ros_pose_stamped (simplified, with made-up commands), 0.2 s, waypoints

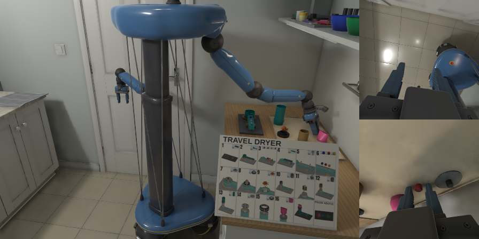R 482 -713 846, 0 -44 -90, 100 -1 0, 26. L 80 564 851, 0 0 -100, 50 -87 0, 56. Base. Camera -1067 -945 1547, 70 58 -42, 64 -77 0
right_pose: {position: {x: 0.4818, y: -0.7126, z: 0.8458}, orientation: {x: 0.692, y: 0.686, z: -0.157, w: 0.160}}
right_gripper: {position: 0.0261}
left_pose: {position: {x: 0.0798, y: 0.5641, z: 0.8508}, orientation: {x: -0.966, y: -0.257, z: -0.002, w: 0.001}}
left_gripper: {position: 0.0564}
base: {forward: 0.0000, left: 0.0000, turn_left: 0.000}

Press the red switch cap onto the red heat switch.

right_pose: {position: {x: 0.4815, y: -0.7123, z: 0.8458}, orientation: {x: 0.692, y: 0.686, z: -0.157, w: 0.159}}
right_gripper: {position: 0.0001}
left_pose: {position: {x: 0.0800, y: 0.5639, z: 0.8511}, orientation: {x: -0.966, y: -0.257, z: -0.002, w: 0.001}}
base: {forward: -0.0001, left: -0.0001, turn_left: 0.000}
